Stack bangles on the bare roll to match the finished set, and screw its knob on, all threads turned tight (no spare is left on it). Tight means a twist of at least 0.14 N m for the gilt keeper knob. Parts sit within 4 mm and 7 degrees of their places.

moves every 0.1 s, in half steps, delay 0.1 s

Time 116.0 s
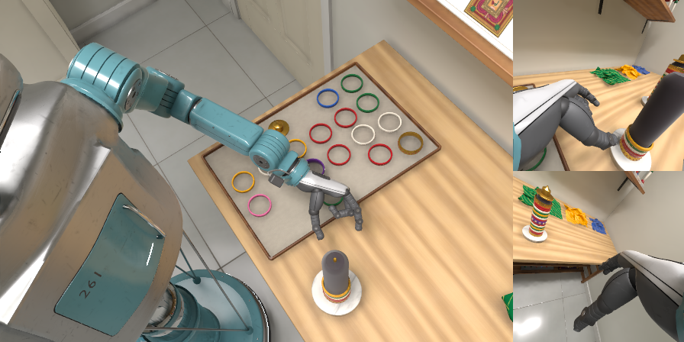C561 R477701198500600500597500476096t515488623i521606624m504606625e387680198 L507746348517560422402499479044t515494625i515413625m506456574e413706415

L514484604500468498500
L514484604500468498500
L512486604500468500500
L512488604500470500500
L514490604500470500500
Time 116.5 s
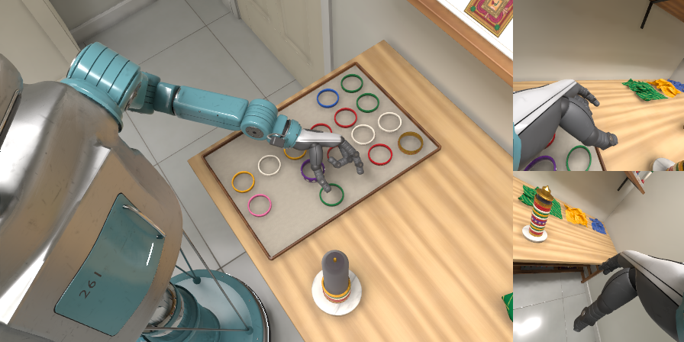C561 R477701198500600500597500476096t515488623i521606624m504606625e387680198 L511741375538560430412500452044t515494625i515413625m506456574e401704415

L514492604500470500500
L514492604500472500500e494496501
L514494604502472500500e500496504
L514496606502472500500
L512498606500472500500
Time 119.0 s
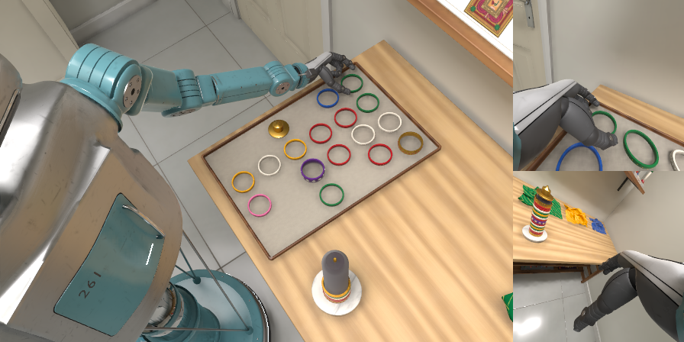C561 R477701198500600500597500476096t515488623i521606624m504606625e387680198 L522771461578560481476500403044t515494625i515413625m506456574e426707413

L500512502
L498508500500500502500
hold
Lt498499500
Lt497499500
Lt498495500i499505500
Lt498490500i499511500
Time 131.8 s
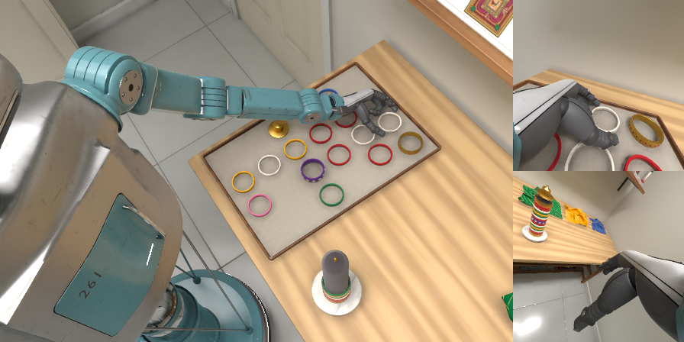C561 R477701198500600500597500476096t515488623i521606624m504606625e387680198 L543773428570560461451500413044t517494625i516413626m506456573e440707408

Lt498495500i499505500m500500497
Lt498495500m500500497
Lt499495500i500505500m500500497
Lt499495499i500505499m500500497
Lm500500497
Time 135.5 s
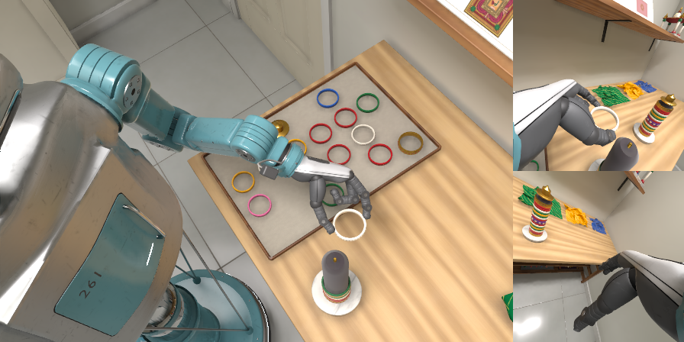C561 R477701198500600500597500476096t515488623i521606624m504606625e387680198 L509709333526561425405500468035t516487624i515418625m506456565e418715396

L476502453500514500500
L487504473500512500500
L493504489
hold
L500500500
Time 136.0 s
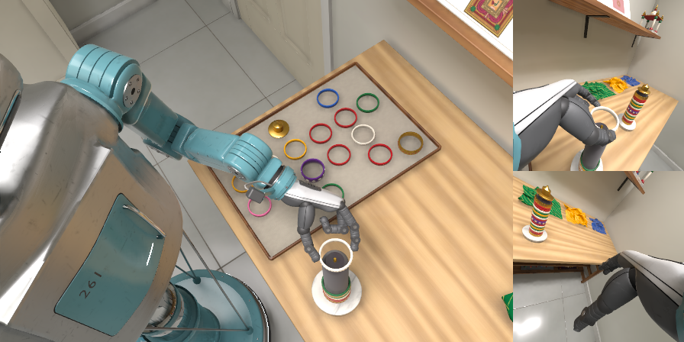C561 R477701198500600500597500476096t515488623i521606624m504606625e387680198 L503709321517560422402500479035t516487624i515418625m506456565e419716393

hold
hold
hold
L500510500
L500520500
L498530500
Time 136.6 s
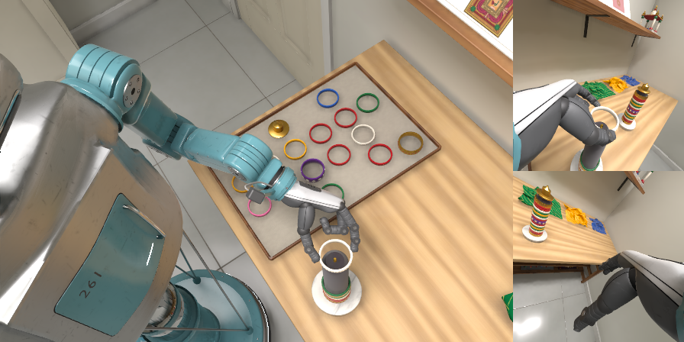C561 R477701198500600500597500476096t515488623i521606624m504606625e387680198 L503711321517560422402500479035t516487624i515418625m506456565e419716393

L498536500
L500542500
L500546500
L500552502
L500558502
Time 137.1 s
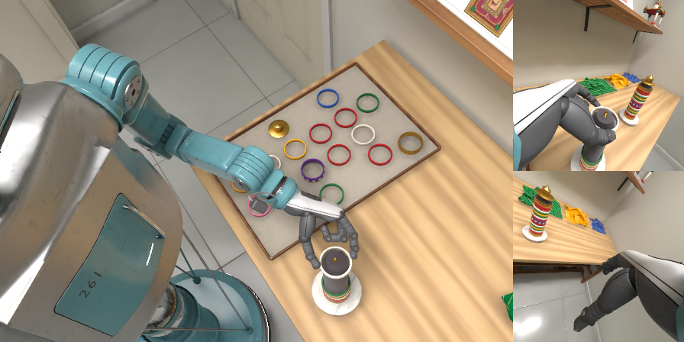C561 R477701198500600500597500476096t515488623i521606624m504606625e387680198 L503723321517560422402500479035t516487624i515418625m506456565e413716394

L500570500
L500580500
L500584500
L500582500
L500570500
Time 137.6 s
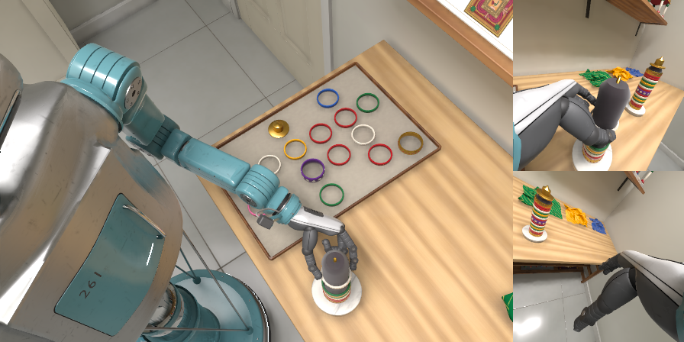C561 R477701198500600500597500476096t515488623i521606624m504606625e387680198 L503741321517560422402500479035t516487624i515418625m506456565e410716394

L500554500
L500536500
L500522500
L500510500
hold
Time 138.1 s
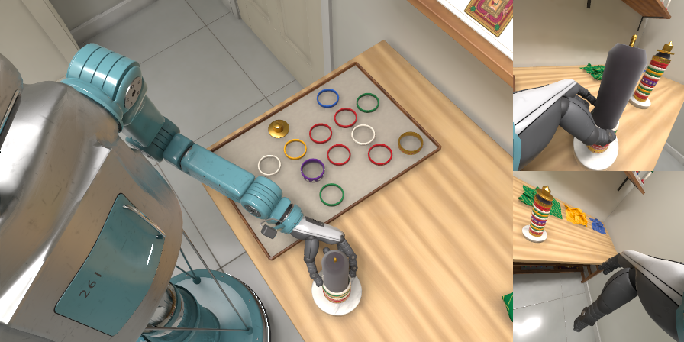C561 R477701198500600500597500476096t515488623i521606624m504606625e387680198 L503752321517560422402500479035t516487624i515418625m506456565e410716393

hold
Lt500496500i500505500
Lt500499500i500502500
Lt500501500i500499500
Lt500501500
Lt500502500i500498500
Lt500502500i500497500
Lt500503500i500497500
Lt500503500m500500504
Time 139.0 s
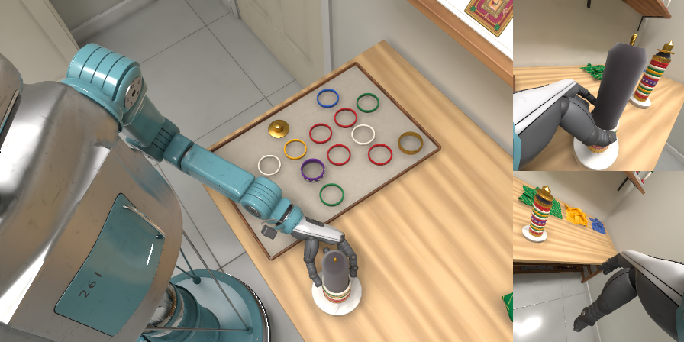C561 R477701198500600500597500476096t515488623i521606624m504606625e387680198 L503752321517560422402500479040t516490624i515415625m506456565e410716393

Lm500500506
Lt499501500m500500506
L500500502m500500505
L499498512
L497496528500498500500
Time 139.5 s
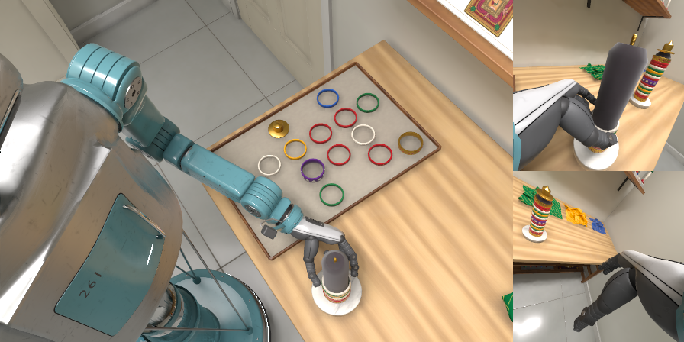C561 R477701198500600500597500476096t515488623i521606624m504606625e387680198 L503752322517560422402500479043t515493624i515414625m506456573e410716393

L497492550500494500500
L499490568500488500500
L505488587500482500500e470482535
L510488601500476500500e467482531
L513486608500472500500e464484521
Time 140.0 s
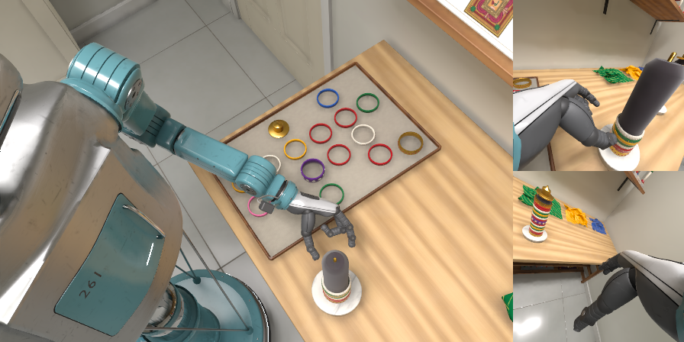C561 R477701198500600500597500476096t515488623i521606624m504606625e387680198 L503749339525560424405500469043t515493624i515414625m506456574e405713401

L514486606500470500500e463486510
L514486606500470500500e467488505
L516486606500470500500
L516488606500470500500
L516488606500470500500
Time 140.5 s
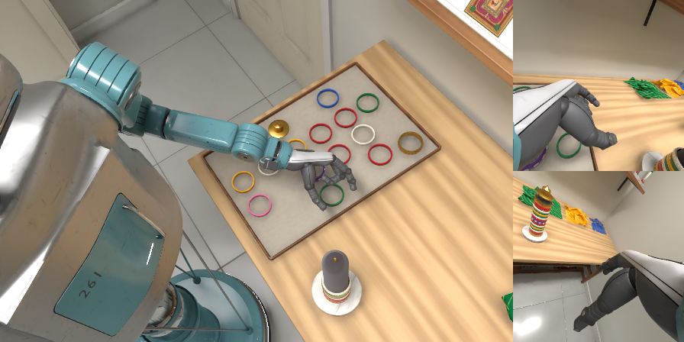C561 R477701198500600500597500476096t515488623i521606624m504606625e387680198 L508746367544560433416500445043t515493624i515414625m506456574e397709404

L514490606500472500500
L514490606500472500500
L513494608502474500500
L513498608502474500500
L511502608500476500500e508494517
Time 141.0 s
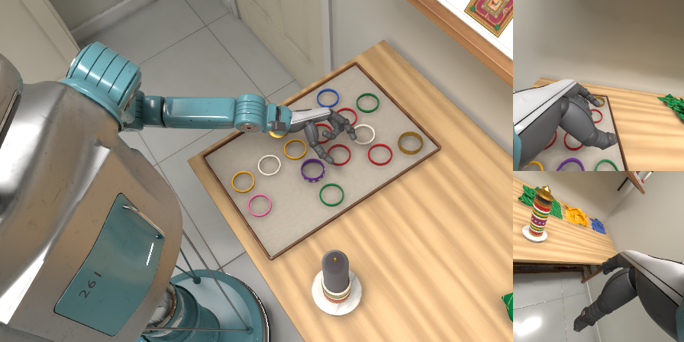C561 R477701198500600500597500476096t515488623i521606624m504606625e387680198 L512743396559560446432500426043t515493624i515414625m506456574e394707406

L512508606500478500500e512494521
L510520605500478500500e516494520
L510532601500480500500
L507552591502482500500
L504570577502484500500
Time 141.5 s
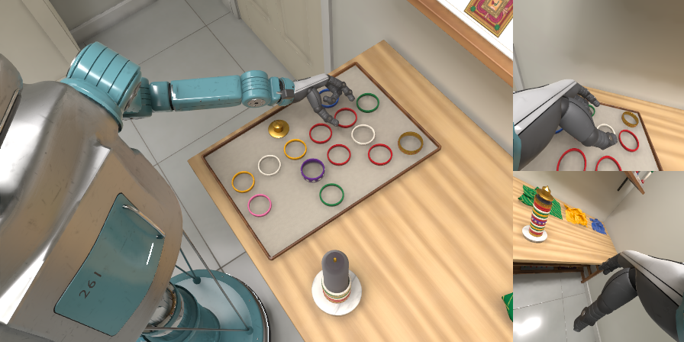C561 R477701198500600500597500476096t515488623i521606624m504606625e387680198 L514748424568560458447499415043t515493624i515414625m506456574e398705412

L503576551502488500500
L501574528500492500500
L499558512500494500500
L499538506
L500520500
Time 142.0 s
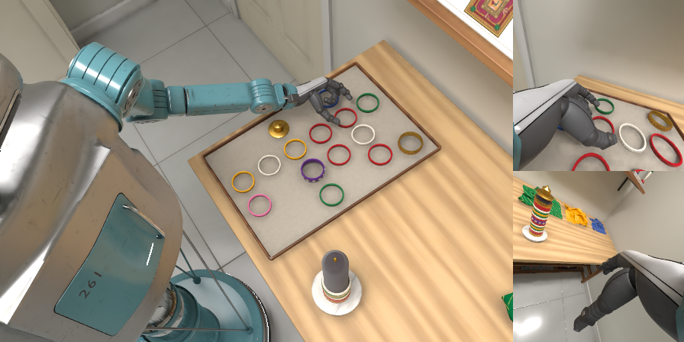C561 R477701198500600500597500476096t515488623i521606624m504606625e387680198 L515766434571560464455500411043t515493624i515414625m506456574e406708410

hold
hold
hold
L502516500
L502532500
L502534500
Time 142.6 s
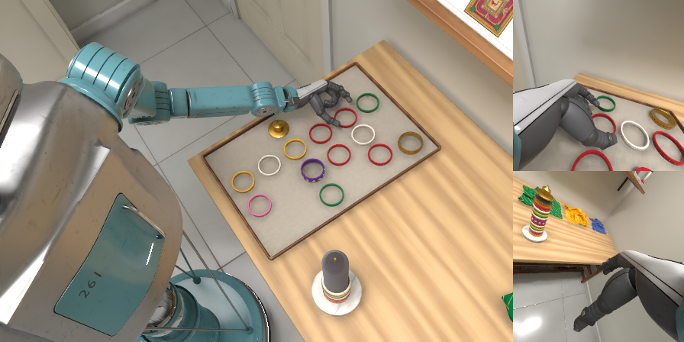C561 R477701198500600500597500476096t515488623i521606624m504606625e387680198 L515770434571560464455500411043t515493624i515414625m506456574e410709409

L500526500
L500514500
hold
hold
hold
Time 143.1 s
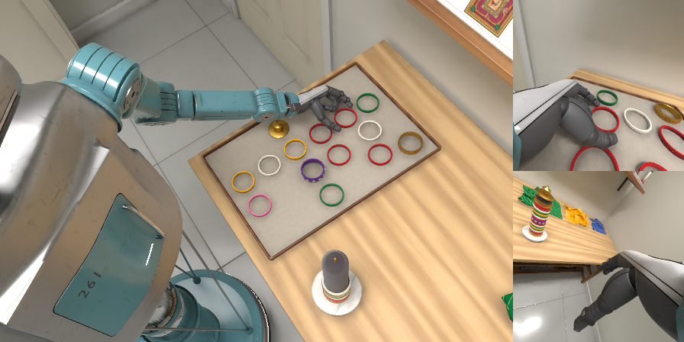C561 R477701198500600500597500476096t515488623i521606624m504606625e387680198 L515773434572560464455500411043t516493624i516414625m506456574e412709409

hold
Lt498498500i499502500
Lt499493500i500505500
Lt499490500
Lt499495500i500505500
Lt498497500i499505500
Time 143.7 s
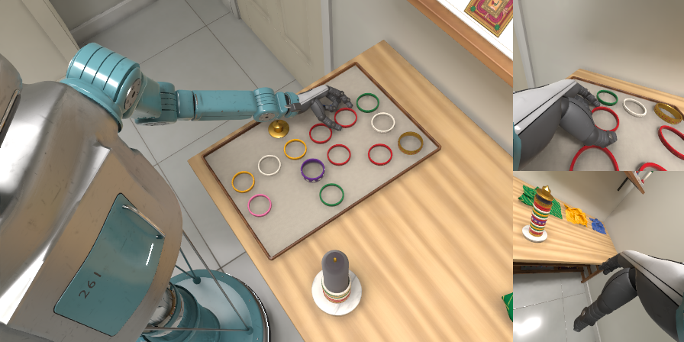C561 R477701198500600500597500476096t515488623i521606624m504606625e387680198 L515773434572560464455500411037t517489624i516416625m506456574e412709409

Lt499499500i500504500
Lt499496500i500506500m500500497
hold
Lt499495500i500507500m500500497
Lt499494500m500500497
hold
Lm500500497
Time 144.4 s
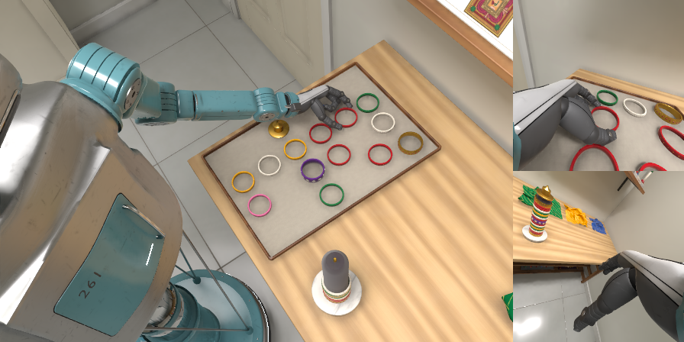C561 R477701198500600500597500476096t515488623i521606624m504606625e387680198 L515773434572560464455500411035t517488625i516418626m506456570e412709409

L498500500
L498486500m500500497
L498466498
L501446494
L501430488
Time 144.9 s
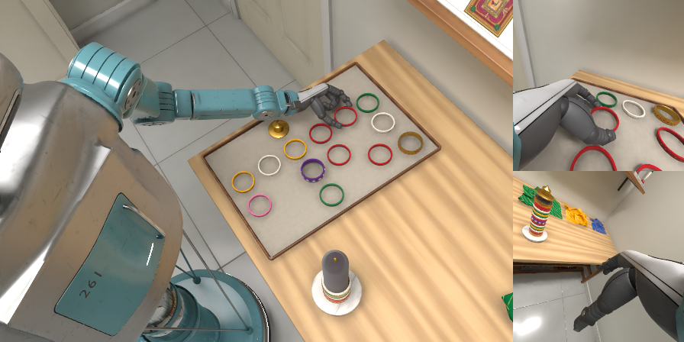C561 R477701198500600500597500476096t515488623i521606624m504606625e387680198 L515770434571560464455500411035t516487625i516418626m506456566e409709409

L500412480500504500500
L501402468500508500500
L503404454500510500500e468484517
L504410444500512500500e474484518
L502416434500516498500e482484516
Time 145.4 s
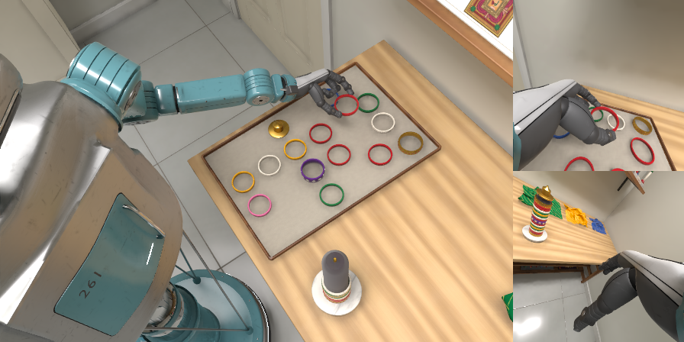C561 R477701198500600500597500476096t515488623i521606624m504606625e387680198 L515748427569561461451500413035t516487625i516418626m506456565e400707410

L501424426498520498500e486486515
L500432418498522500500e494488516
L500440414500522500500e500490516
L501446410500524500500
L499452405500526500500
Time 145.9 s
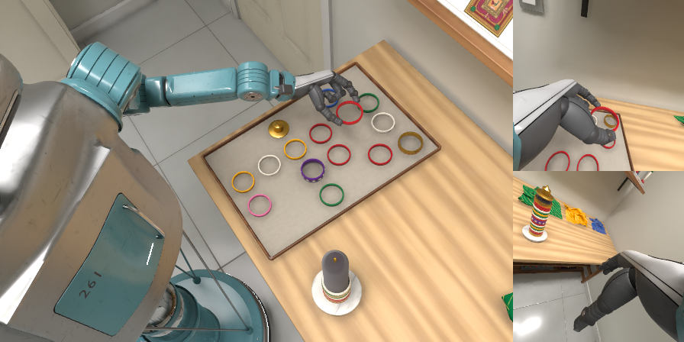C561 R477701198500600500597500476096t515488623i521606624m504606625e387680198 L516727405561561449436500423035t516487625i516418626m506456565e398704414

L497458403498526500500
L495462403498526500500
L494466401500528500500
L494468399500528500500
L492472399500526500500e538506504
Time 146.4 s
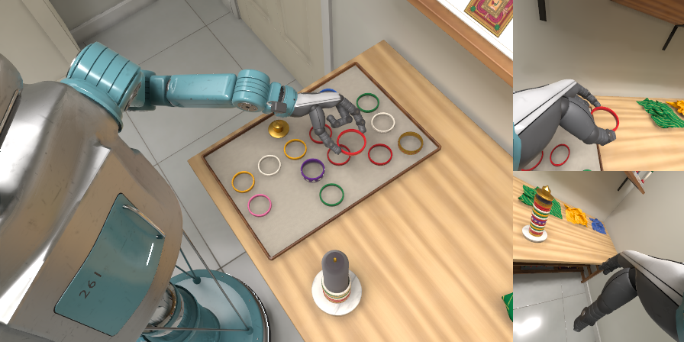C561 R477701198500600500597500476096t515488623i521606624m504606625e387680198 L514718381549561437421500438035t516487625i516418626m506456565e402704416

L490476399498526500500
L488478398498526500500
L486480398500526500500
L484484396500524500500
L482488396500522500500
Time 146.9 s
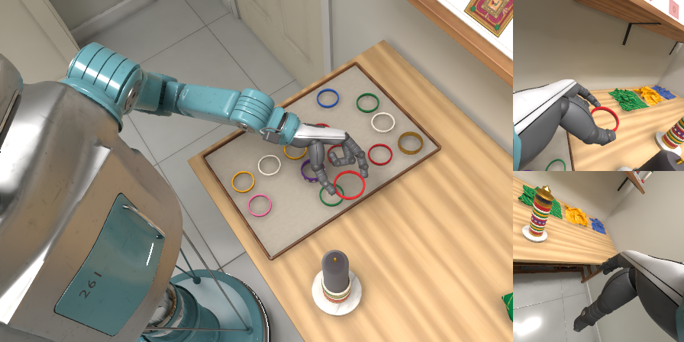C561 R477701198500600500597500476096t515488623i521606624m504606625e387680198 L511712354533560428409500458035t516487625i516418626m506456565e413707414

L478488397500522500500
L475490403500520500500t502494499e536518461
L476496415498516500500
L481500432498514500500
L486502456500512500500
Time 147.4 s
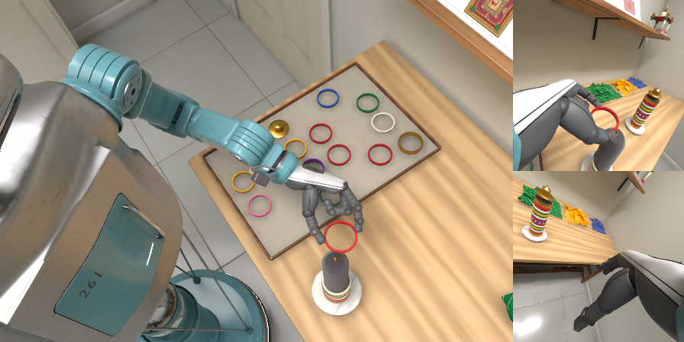C561 R477701198500600500597500476096t515488623i521606624m504606625e387680198 L505709328520560423403500475035t517487624i516418626m506456565e422713403

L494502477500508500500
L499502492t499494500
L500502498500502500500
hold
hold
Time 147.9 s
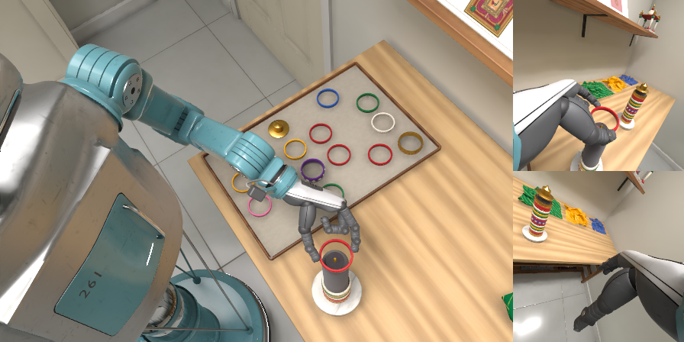C561 R477701198500600500597500476096t515488623i521606624m504606625e387680198 L503710321515560422402500481035t516487625i516418626m506456565e424714400

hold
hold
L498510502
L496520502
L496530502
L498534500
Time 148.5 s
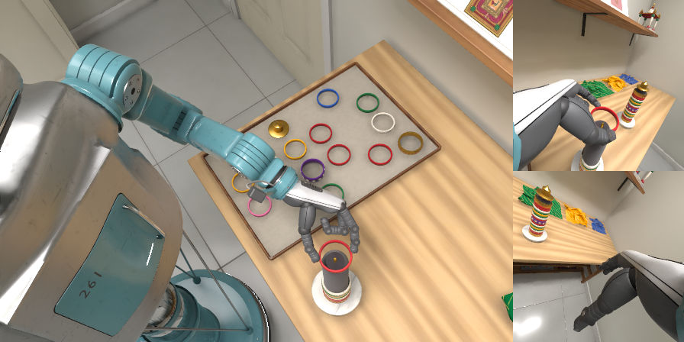C561 R477701198500600500597500476096t515488623i521606624m504606625e387680198 L503712322515561422402500481035t516487625i516418626m506456565e423713401

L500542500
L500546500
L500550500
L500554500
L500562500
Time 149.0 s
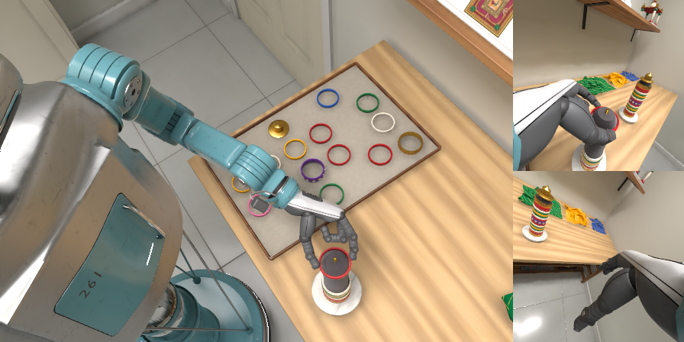C561 R477701198500600500597500476096t515488623i521606624m504606625e387680198 L503723322515560422402500481035t516487625i516418626m506456565e418714401

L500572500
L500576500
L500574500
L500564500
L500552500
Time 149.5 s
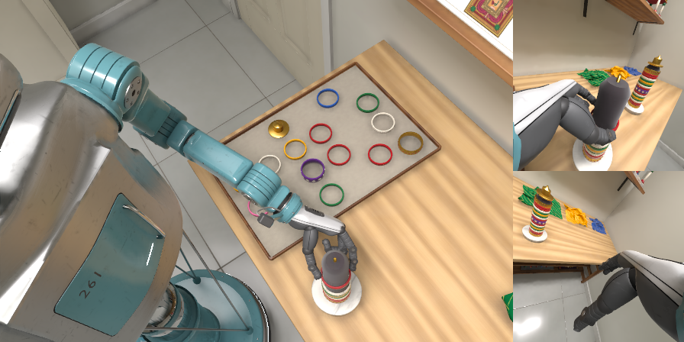C561 R477701198500600500597500476096t515488623i521606624m504606625e387680198 L503741322515560422402500481035t516487625i516418626m506456565e414714400

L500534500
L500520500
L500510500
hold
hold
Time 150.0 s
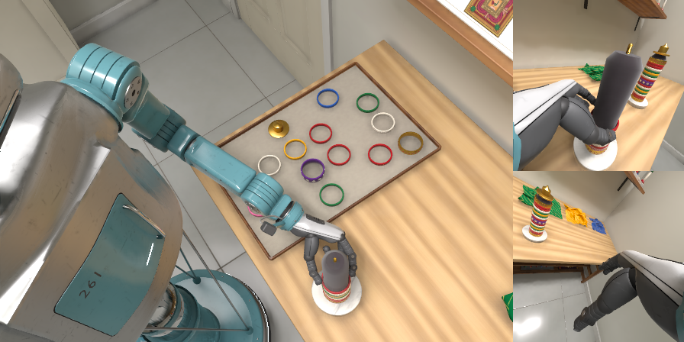C561 R477701198500600500597500476096t515488623i521606624m504606625e387680198 L503750322515560422402500481035t516487625i516418626m506456565e413715398

hold
Lt501497500i500503500
Lt501500500i500501500
Lt500501500i500499500
Lt499502500i500498500
Lt499502500i500497500
Lt500503500i500497500
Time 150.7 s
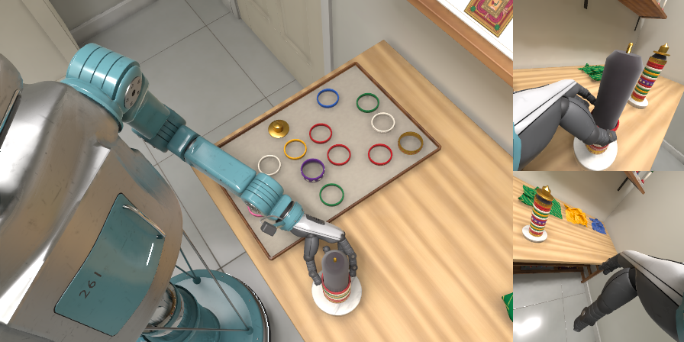C561 R477701198500600500597500476096t515488623i521606624m504606625e387680198 L503750321515560422402500481037t516489625i515417626m506456565e413715398

Lt500506500i500495500m500500504
Lm500500506
Lt499504500m500500506
Lm500500505
L500492504e505496513
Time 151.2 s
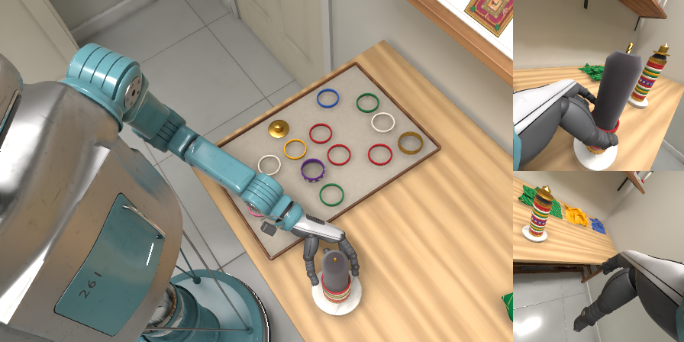C561 R477701198500600500597500476096t515488623i521606624m504606625e387680198 L503749322515560422402500481046t516495625i515411626m506456571e413715398

L499482508
L499464514
L500446522500502500500
L503426532
L510410541500504500500
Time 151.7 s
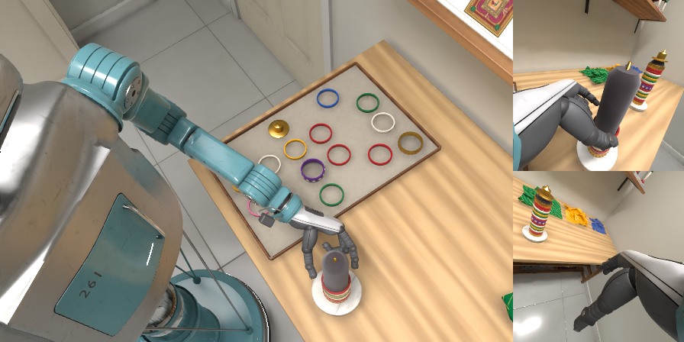C561 R477701198500600500597500476096t515488623i521606624m504606625e387680198 L502742324515560422402500482047t515496625i515411626m506456574e414713403

L516404546498506500500
L521404550498508500500
L525408555500508500500
L528412563500510500500
L527426575500510500500
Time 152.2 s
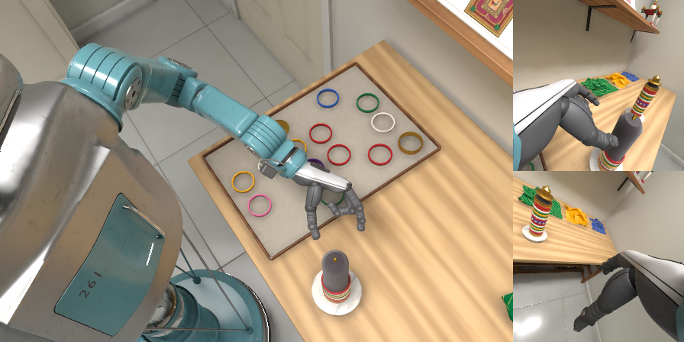C561 R477701198500600500597500476096t515488623i521606624m504606625e387680198 L506718337511560421401500487047t515496625i515411626m506456574e424702421

L523442589500510500500
L515470596500510502500
L502498601500508500500
L490528598498504500500
L483550595e446474517
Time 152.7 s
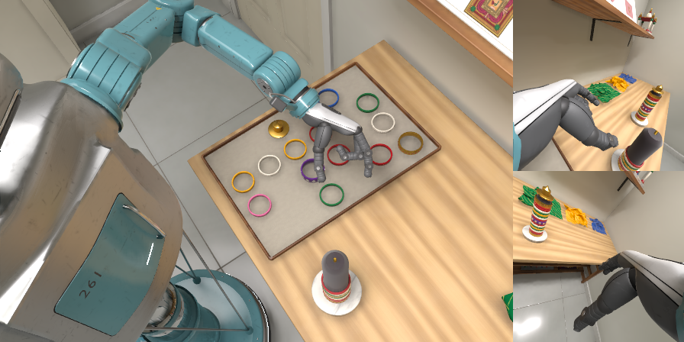C561 R477701198500600500597500476096t515488623i521606624m504606625e387680198 L510707363503560420400500496047t515496625i515411626m506456574e425670444

L475566588500500500500e431532491
L468574579
L467580569
L466588561
L467592553
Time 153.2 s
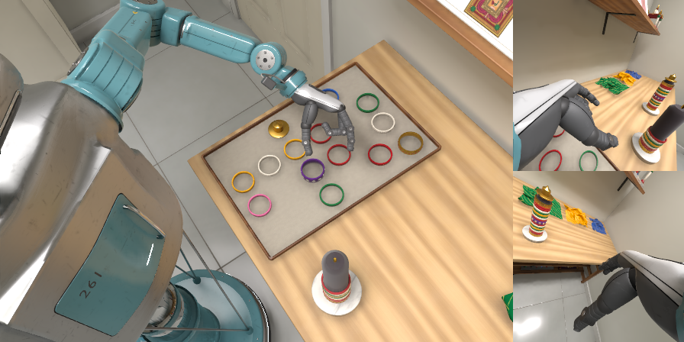C561 R477701198500600500597500476096t515488623i521606624m504606625e387680198 L504723382503560420400500496047t515496625i515411626m506456574e411680440

L467596549
L472600543
L474602536
L479598526
L486588519
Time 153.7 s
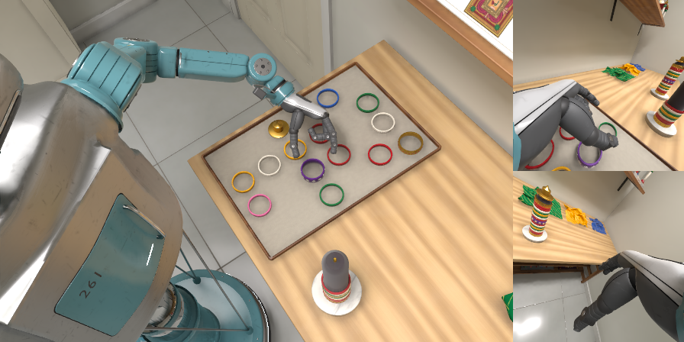C561 R477701198500600500597500476096t515488623i521606624m504606625e387680198 L496749394503560420400500496047t515496625i515411626m506456574e404695427

L491570511e522524476
L495548506
L500528502
L500512500
hold
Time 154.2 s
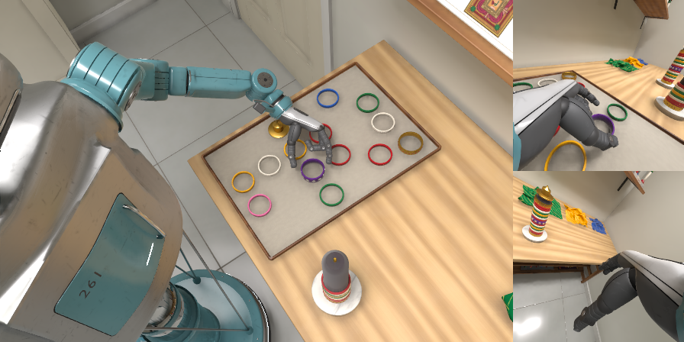C561 R477701198500600500597500476096t515488623i521606624m504606625e387680198 L494765397503560420400500496047t515496625i515411626m506456574e409702420

hold
hold
hold
L502500502
hold
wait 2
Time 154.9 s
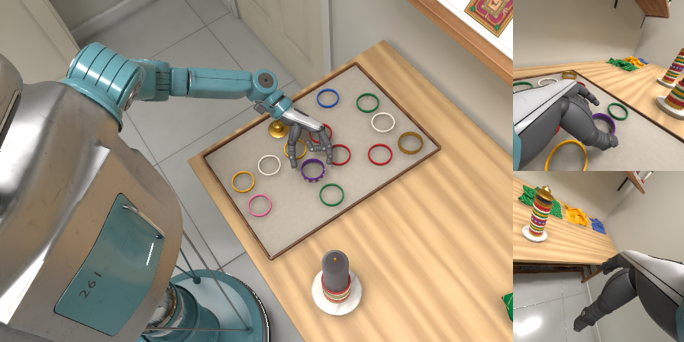C561 R477701198500600500597500476096t515488623i521606624m504606625e387680198 L494765397503560420400500496047t515496625i515411626m506456574e409702420

L500518500
L500534500
L500532500
L500520500
L498510500
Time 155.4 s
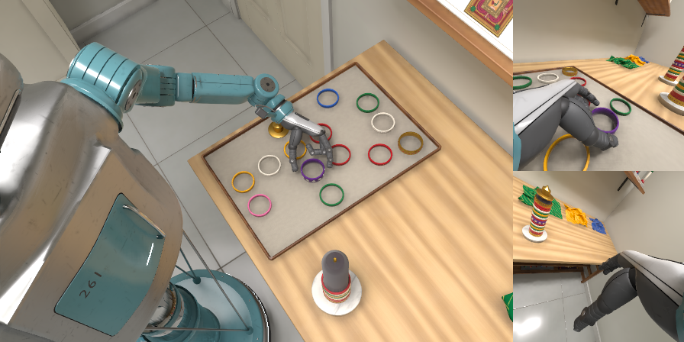C561 R477701198500600500597500476096t515488623i521606624m504606625e387680198 L494770397503560420400500496047t515496625i515411626m506456574e412704418

hold
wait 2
Lt500496500i500504500
Lt500490500i500510500
Lt500490500i500511500
Lt500491500i500504500
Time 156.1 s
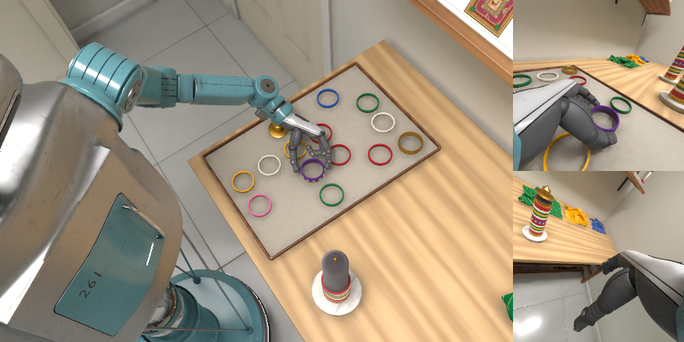C561 R477701198500600500597500476096t515488623i521606624m504606625e387680198 L494771397503560420400500496037t515489625i515419626m506456574e413705417

Lt500501500
Lt500498499i500505499m500500498
Lm500500497
Lt500494500i500507500m500500497
Lt501492500m500500497
Lm500500497
